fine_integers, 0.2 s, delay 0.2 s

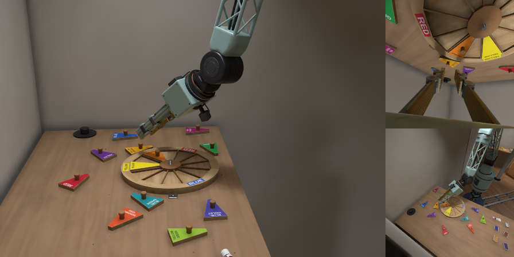R 835 346 87, 75 3 -66, -3 100 1, 34. Base. Camera -56 1311 577, 56 -75 -35, -80 -60 0
83513,34618,8729,-282,22945,297,3405,0,0,0

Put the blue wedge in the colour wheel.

92333,31259,8836,2724,22458,-1283,3406,5,1,1
